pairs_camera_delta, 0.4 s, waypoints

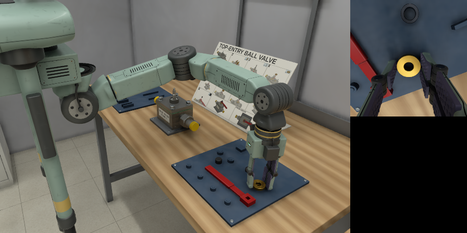R 232 176 763, 0 89 45, 99 -5 10, 36. Base. Camera 534, 0 -89 -46

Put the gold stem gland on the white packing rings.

position x=-11 y=-48 z=-3 grip=-3 | base forward=+0 left=+0 turn_left=+0.0
